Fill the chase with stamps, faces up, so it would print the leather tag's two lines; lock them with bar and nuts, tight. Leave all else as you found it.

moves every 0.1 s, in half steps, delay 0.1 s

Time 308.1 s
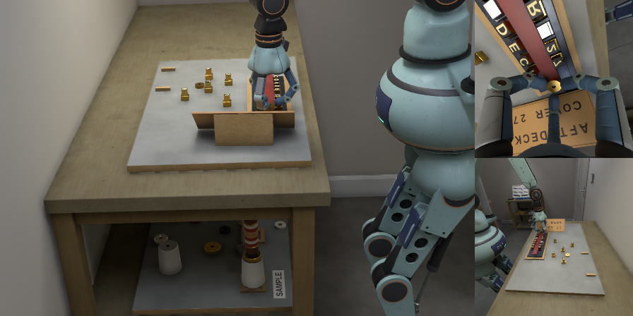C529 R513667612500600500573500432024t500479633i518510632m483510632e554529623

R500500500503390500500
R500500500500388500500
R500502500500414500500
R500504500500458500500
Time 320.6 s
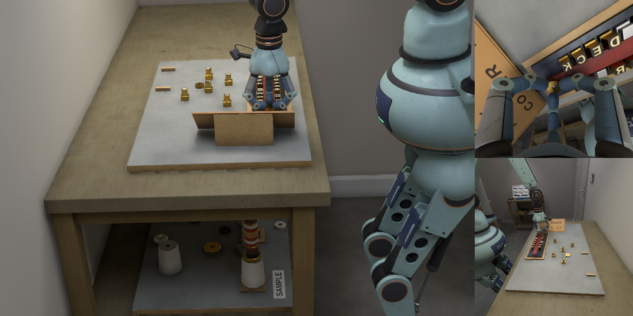C529 R513668612500600500588500547022t500481633i517510633m484509632e553529622

hold
hold
R500498500
R500494500
R500494500500472500500
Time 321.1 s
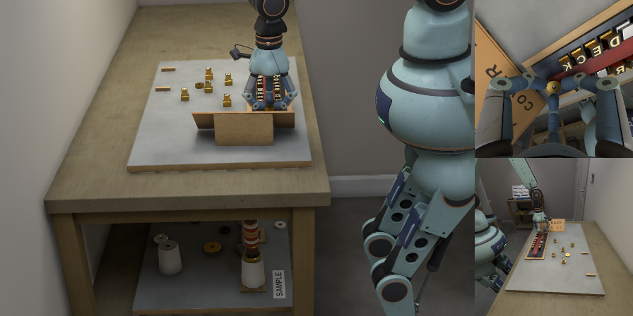C529 R513668612500600500588500547025t500480632i518510633m483510633e553529622

R500496500500426500500
R500500500500394500500
R500500500500382500500
R500500500501380502500
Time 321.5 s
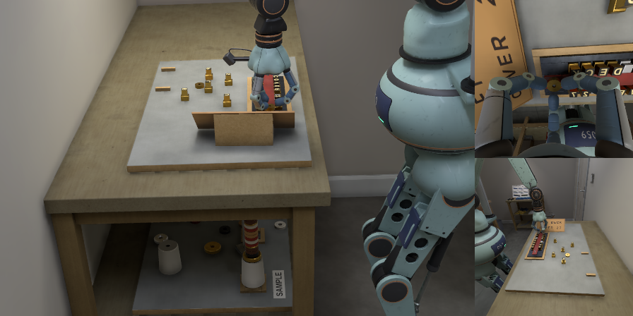C529 R513668612500600500548500588025t500480632i518510633m483510633e554529623

R498500501501378502500
R500500500503380500500
R500500500502380499500
R500500500500378500500
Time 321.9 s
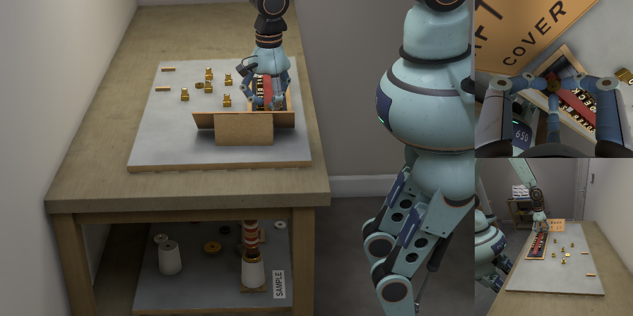C529 R513667612500600500450500587025t500480632i518510633m483510633e554529623

R500500500500380500500
R500500500503380500500
R500500500503380500500
R500500500500380500500
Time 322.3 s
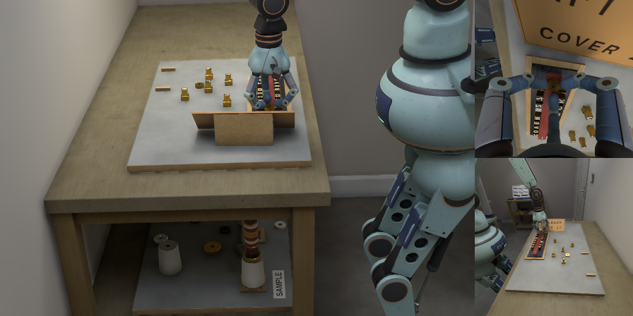C529 R513667612500600501401500516025t500480632i518510633m483510633e554529623

R500500500500378500500
R500500500501380502500
R500500500503380500500
R500500500503378500500
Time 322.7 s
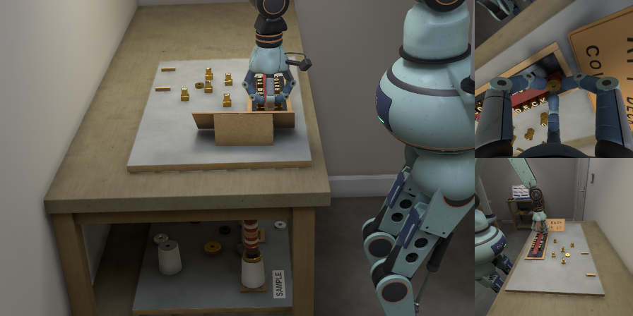C529 R513667612500600500427500432025t500480632i518510633m483510633e554529623

R500500500502380499500
R500500500500382500500
R500500500500382500500
R500500500503380500500
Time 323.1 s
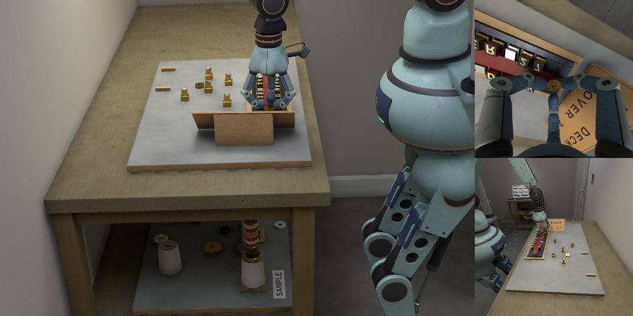C529 R513667612500600500507500400025t500480632i518510633m483510633e554529623

R500500500503380500500
R500500500501378502500
R500500500500378500500
R500500500500380500500
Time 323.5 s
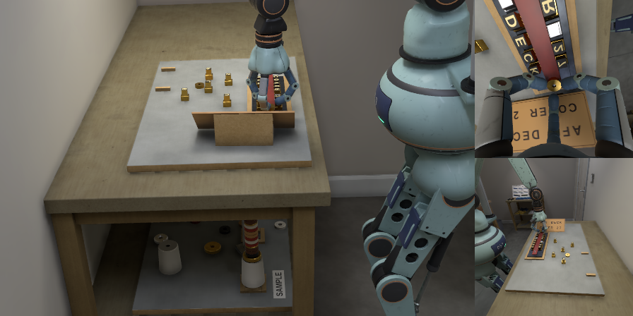C529 R513667612500600500583500444025t500480632i518510633m483510633e554529623

R500500500501378502500
R501502502501406502500
R500506500500454500500
R500506500500488500500t500506500i496497500m504498500
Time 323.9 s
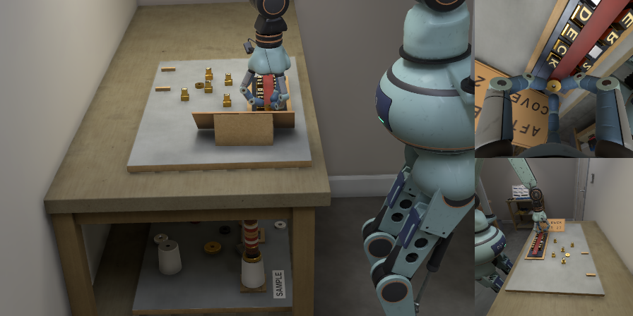C529 R513668612500600500600500504025t500480632i518510633m483510633e554529623

R500504500
Ri495497500m504498500
Rt500499500i495498500m501500500
Rt500500499i499500499
Rt500502498i497499498m504498498
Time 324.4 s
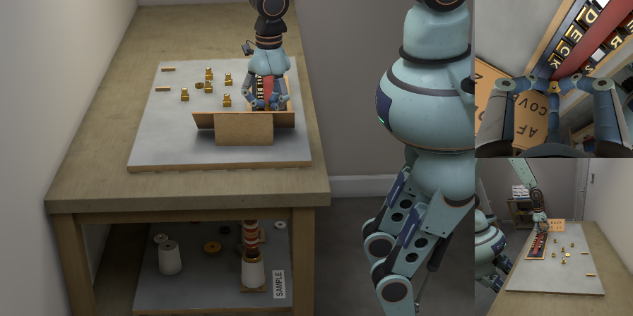C529 R513668612500600500600500506018t500483633i514508633m485508633e553529623

Rt500504497i495498496m506497496
Rt500503498i496498497m505498497
R500500500500528500500m505497497
R500500500500574500500
R500500500499608498500
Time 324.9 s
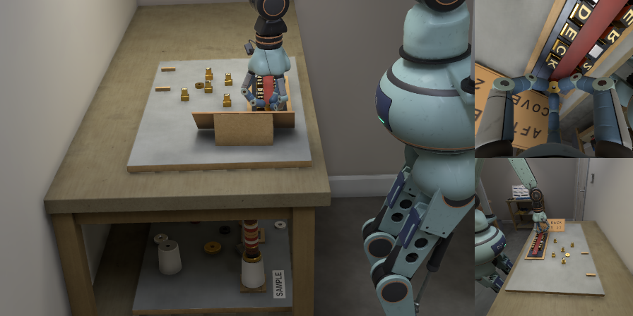C529 R513668612500600500598500480018t500483632i515507633m485509633e553529623

R500500500499618498500t500504498i495498497
R500502500500622500500i494498497m505496497
R500502500500622500500m506496496
R500500500497622500500
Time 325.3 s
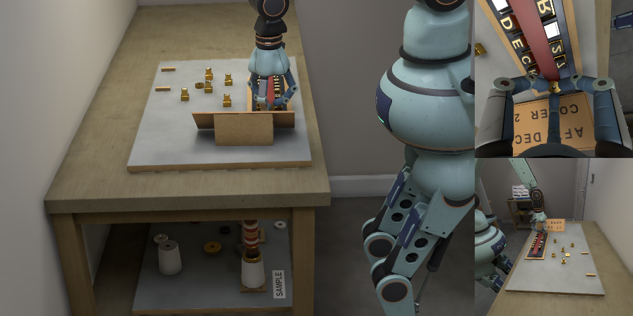C529 R513668612500600500546500411018t500483632i515507633m485509633e553529622

R500502500497622500500
R500502500499620498500
R500502500499620498500
R500502500500620500500
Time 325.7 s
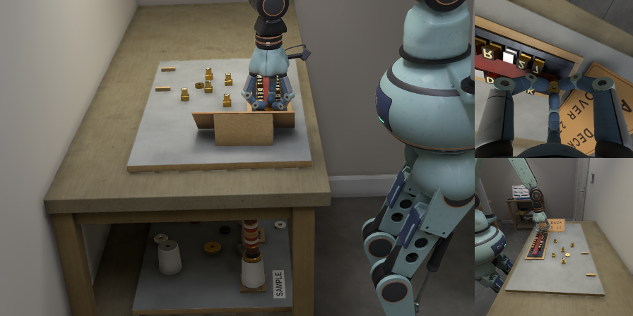C529 R513668612500600500459500409018t500483632i515508633m485509633e553529623

R500502500500620500500
R500502500498620501500
R500502500497620500500
R500502500497620500500
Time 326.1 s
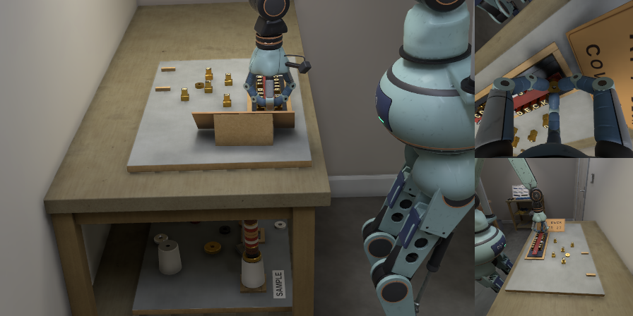C529 R513669612500600500403500474018t500483632i515508633m485509633e553529623

R500502500499622498500
R500502500500620500500
R500502500500618500500
R500502500498620501500
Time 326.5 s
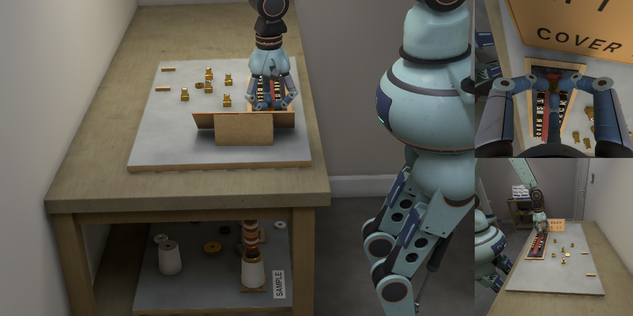C529 R513669612500600500420500560018t500483632i515508633m485509633e553529622

R498502501497622500500
R498502501497622500500
R500502500500620500500
R500502500500620500500
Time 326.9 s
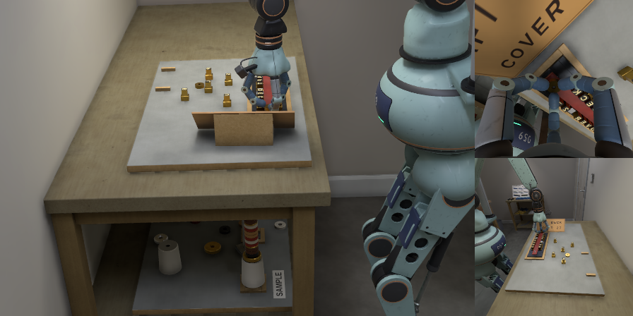C529 R513669612500600500498500600018t500483632i515507633m485509633e553529623

R500502500499620498500
R500502500497620500500
R500502500500620500500m505495497
R500502500500594500500
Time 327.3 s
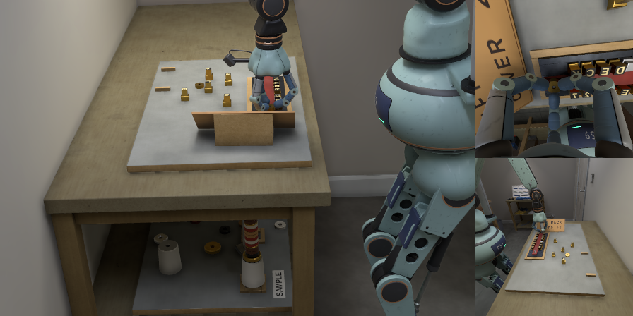C529 R513669612500600500577500564018t500483633i515507633m485509633e553529623

R500502500500546500500
hold
hold
Rt500503498i495499497m504496497
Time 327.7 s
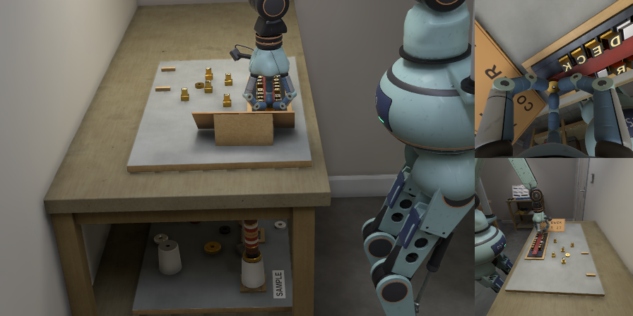C529 R513669612500600500588500547018t500483632i515507633m485509633e553529623

Rt500501499i498500499m501499499
Rt500499500i501501500m499501500
Rt500497500i503502500m497502500
Rt500496500
Rt500497500i503502500
R500498500t500499500
R498494501
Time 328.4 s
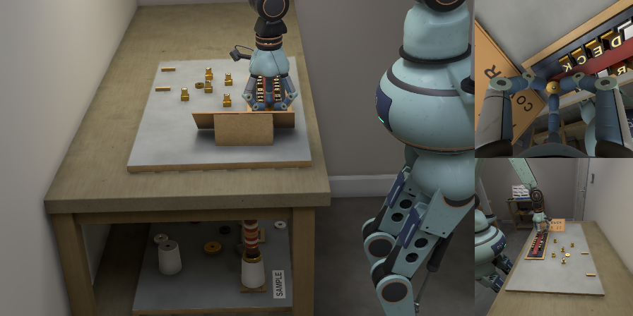C529 R513669612500600500588500547025t500479632i518509633m482510633e553530622

R498492501500492500500
R500494500500450500500
R500498500500406500500
R500500500501384502500
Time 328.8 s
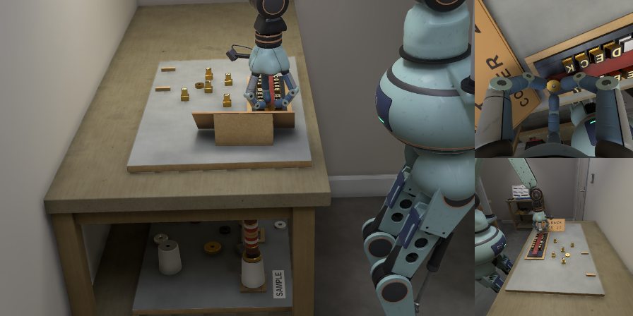C529 R513668612500600500566500575025t500479633i518510633m482510633e553529623

R500500500501378502500
R500500500503380500500
R500500500502380499500
R500500500500378500500
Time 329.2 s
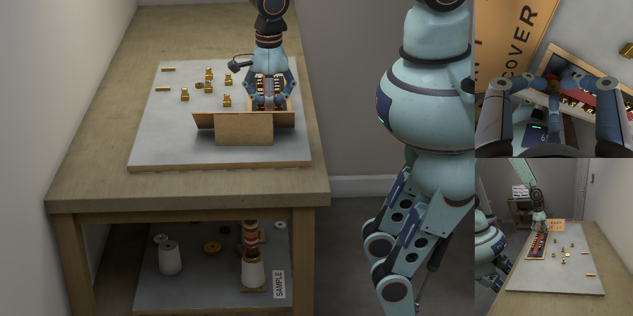C529 R513668612500600501493499600025t500479633i518510633m482510633e554529623

R500500500500380500500
R500500500503380500500
R500500500503380500500
R500500500500380500500
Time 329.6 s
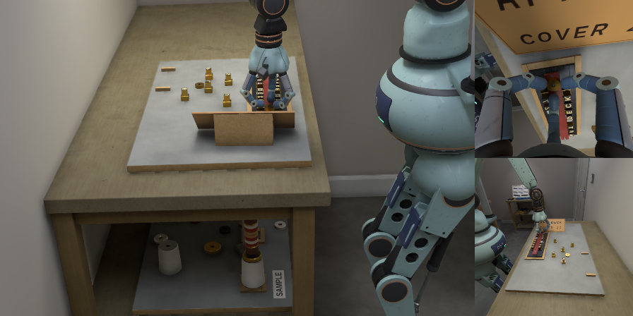C529 R513668612500600501412500547025t500479633i518510633m482510633e554529623

R500500500500382500500
R500500500500380500500
R500500500503378500500
R500500500503380500500
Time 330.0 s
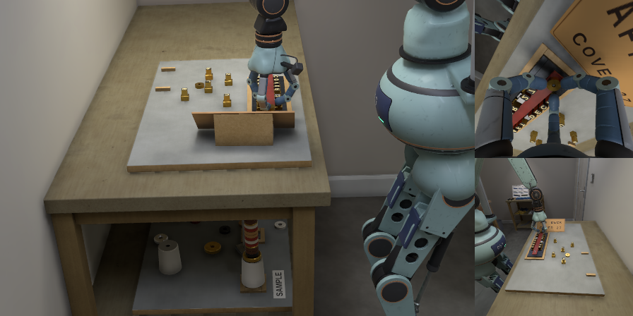C529 R513668612500600500408500461025t500479633i518510633m482510633e554529623

R500500500502378499500
R500500500500380500500
R500500500501380502500
R500500500501378502500
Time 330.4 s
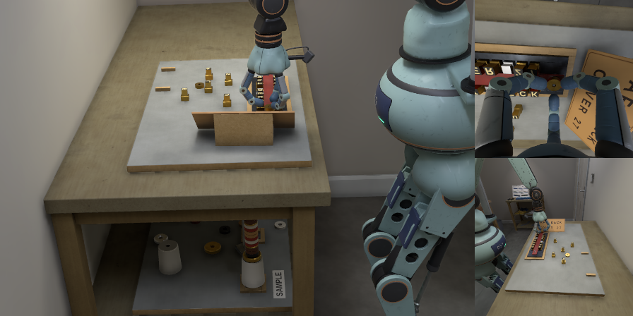C529 R513668612500600500474500403025t500479633i518510633m482510633e554529623

R500500500502380499500
R500500500503382500500
R500500500501380502500
R500500500500378500500
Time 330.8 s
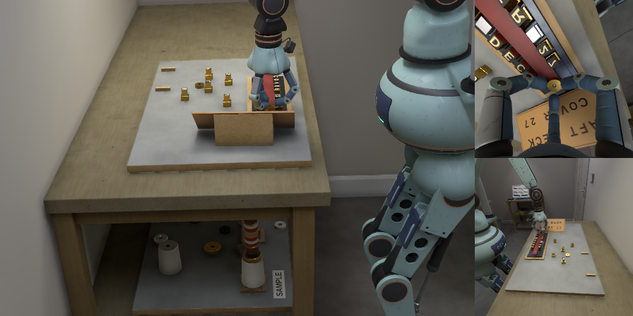C529 R513668612500600500560500420025t500479633i518510633m482510633e554529623

R500500500502380499500
R500500500503378500500
R500500500501388502500
R500504500500430500500
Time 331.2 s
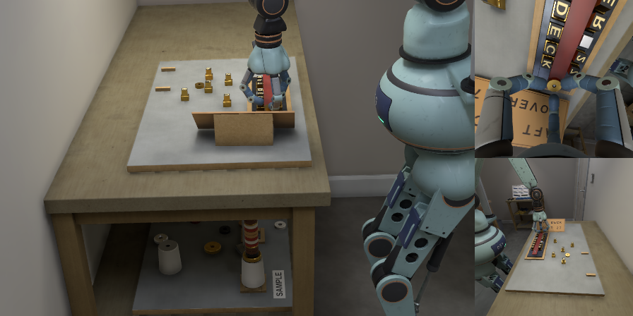C529 R512668612500600500600500495025t500479633i518510633m482510633e554529623

R500508500500476500500t500505500i495498500m504497500
R500508500
Rt500505500m504497500
Rt500504500m502499500
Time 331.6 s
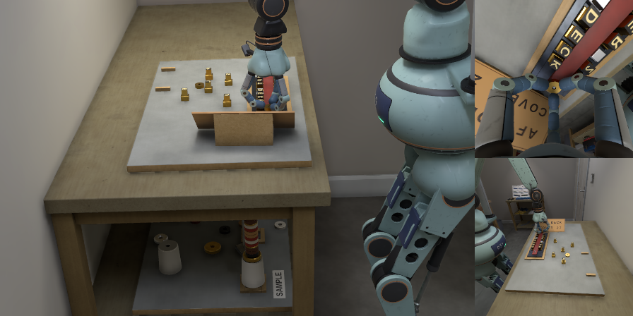C529 R513669612500600500600500506018t500483633i515508633m485508633e553530623

Rt500500499i498499499m502499499
Rt500502498i495497497m505497497
R500502500500508500500t500502497i495497496m506497496
R500500500500550500500
R500500500500594500500i495498497m505497497
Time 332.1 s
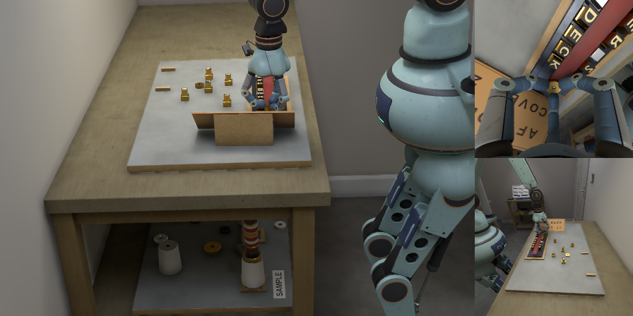C529 R513669612500600500600500499018t500483632i515508633m485508633e553530622

R500500500497616500500t500503498i494498497m505497496
R500500500497622500500m506496496
R498500501500620500500
R500500500500620500500
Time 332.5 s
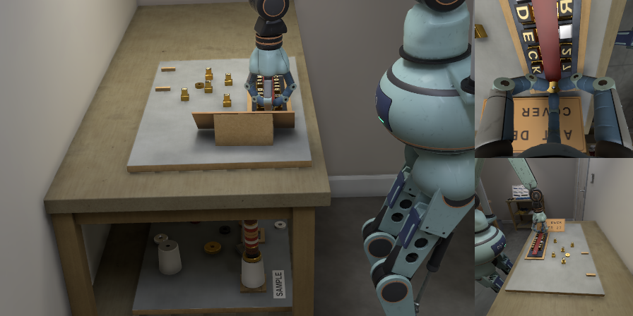C529 R513669612500600500573500431018t500483632i515507632m485509633e553529623

R500500500497620500500
R498500501497620500500
R498500501499622498500
R500500500500620500500i493499497
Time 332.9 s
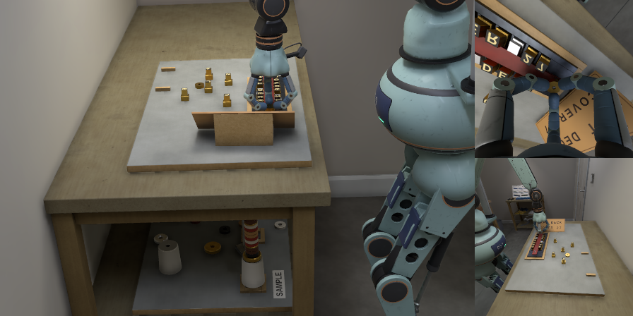C529 R513669612500600500480500402018t500484632i515508633m485509633e553530623

R500500500500620500500
R498500501497620500500
R498500501497620500500
R498500501500618500500
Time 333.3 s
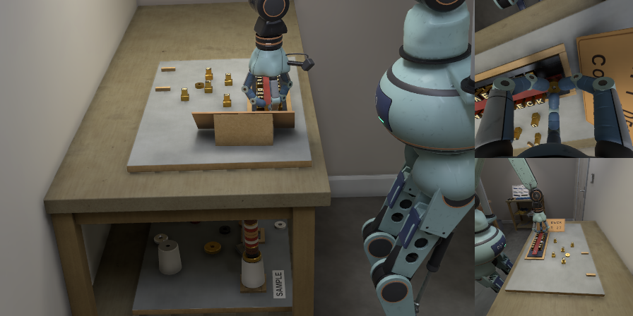C529 R513669612500600500411500455018t500483632i515508633m485509633e553530623

R498500501500618500500
R500500500497620500500
R500500500497620500500
R500500500500622500500
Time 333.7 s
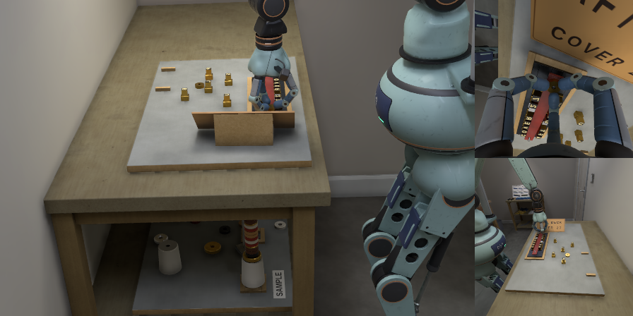C529 R513669612500600500409500541018t500483632i515508633m485508633e553530623

R500500500500620500500
R500500500497620500500
R500500500497622500500
R500500500500620500500
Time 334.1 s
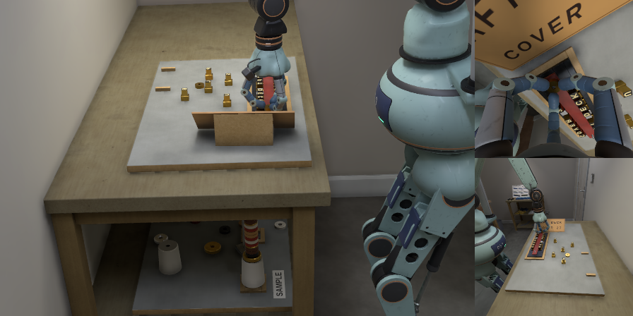C529 R513669612500600500476500597018t500483632i515508633m485508633e553530623

R500500500500620500500
R500500500499620498500
R500500500497620500500
R500500500500610500500m505495496
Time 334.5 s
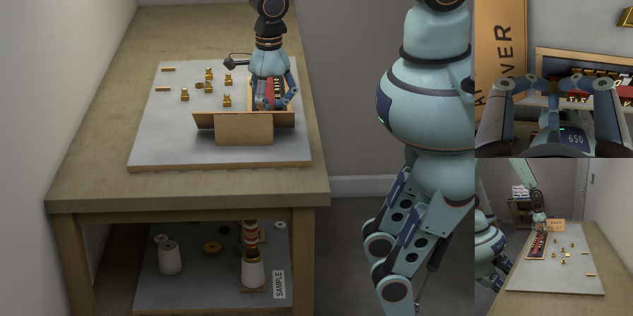C529 R513669612500600500552500585018t500483632i515508633m485508633e552530623

R500500500500570500500
R500500500500526500500
hold
Ri495499497m505496496
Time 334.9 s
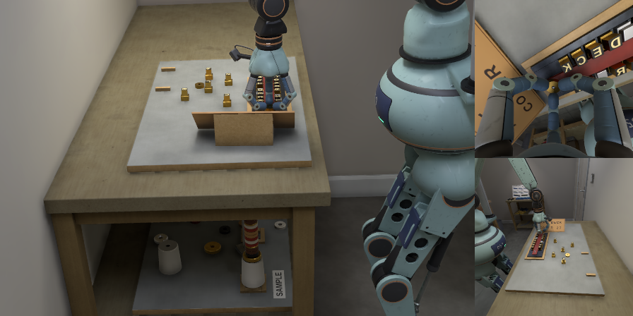C529 R513669612500600500588500547018t500483632i514508633m485508633e553530623

Rt500502499i497500498m503497497
Rt500501499i499500499m501499499
Rt500499500i501500500m499501500
Rt500496500i503502500m497502500
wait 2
R500498500
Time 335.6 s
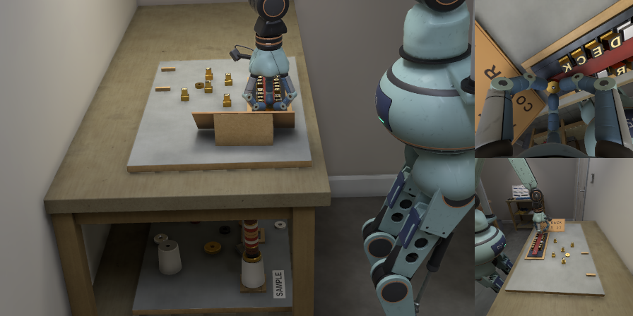C529 R513669612500600500588500547024t500480632i517510632m482509633e553530623

R500492500
R500490500500492500500
R500492500500450500500m501500500
R500498500500406500500
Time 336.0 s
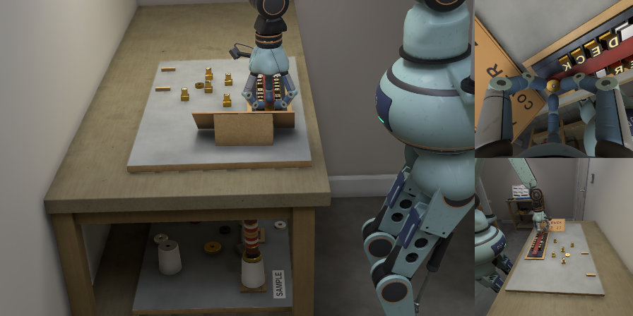C529 R513667612500600500585500553025t500479632i517510632m482510633e554529623

R500500500501384502500
R500500500501380502500
R499500498502380499500
R499500498502378499500
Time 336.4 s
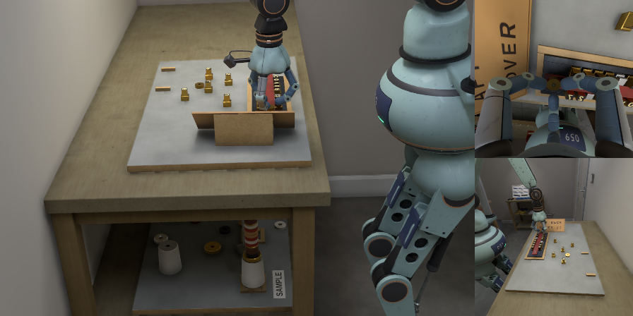C529 R513667612500600500516500599025t500479632i517510632m482510633e554529623

R500500500501380502500
R501500502501380502500
R501500502500380500500
R500500500502378499500
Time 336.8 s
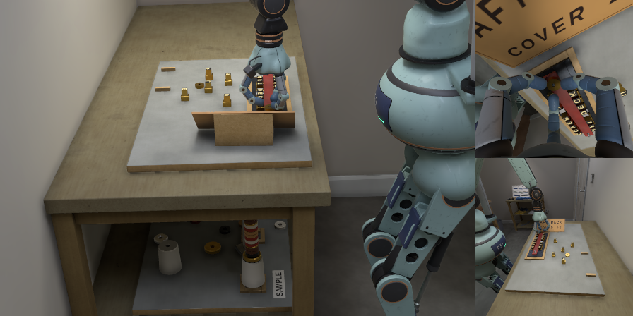C529 R513667612500600500433500574025t500479632i517510632m482510633e554529623

R499500498503378500500
R499500498501380502500
R500500500500382500500
R501500502502380499500
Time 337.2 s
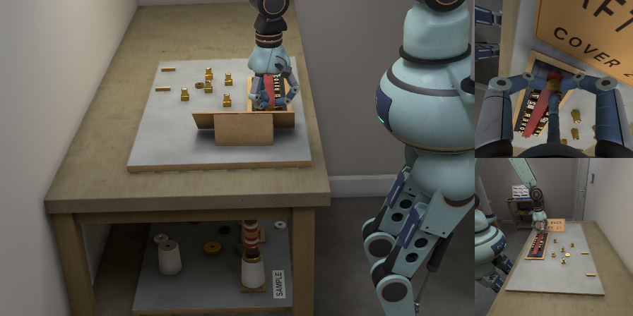C529 R513667612500600500400500493025t500479632i517510632m482510633e554529623

R500500500503380500500
R500500500501380502500
R500500500500378500500
R498500501502380499500
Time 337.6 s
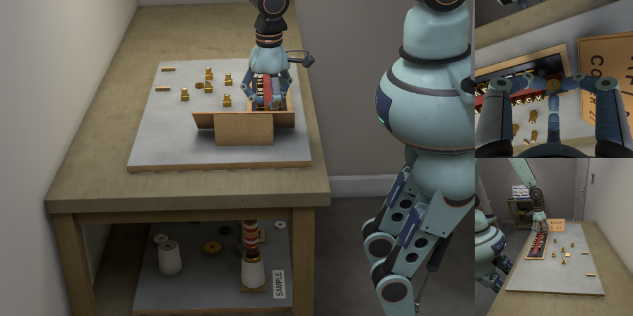C529 R513667612500600500443500418025t500479632i517510632m482510633e554529623

R500500500503380500500
R500500500501380502500
R500500500501380502500
R500500500503380500500
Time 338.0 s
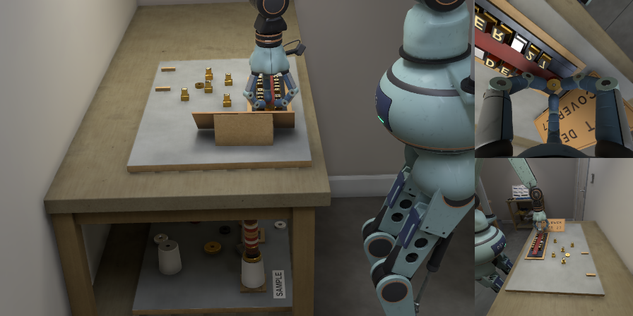C529 R513667612500600500530500405025t500479632i517510632m482510633e554529623

R500500500502380499500
R500500500502380499500
R500500500501380502500
R500500500501388502500
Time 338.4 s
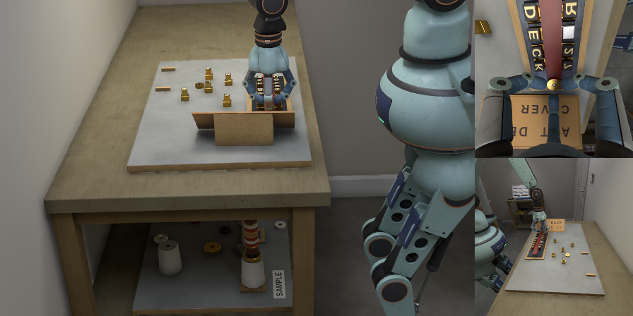C529 R512667612500600500593500464025t500479632i517510632m482510633e554529623

R500504500500430500500
R500508500t500505500i496497500m505498500
R500508500
Rt500505500m505497500
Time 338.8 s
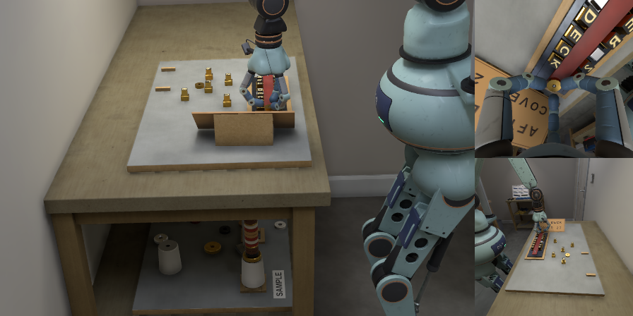C529 R513668612500600500600500506021t500481632i516509633m484509633e553529623

Rt500504500i496498500m500500499
Rt500500499i498499499m502498498
Rt500502498i495498497m505497496
R500502500500508500500t500503497i494497495m507496495
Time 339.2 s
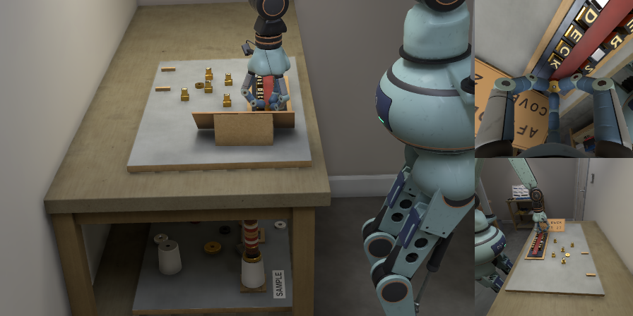C529 R513668612500600500600500505018t500483633i514508633m485509633e553529623

R500500500500548500500t500502498i496498497m505497497
R499500498500592500500i495498497m506497497
R497500500500612500500
R497500500497618500500t500501500i493499497
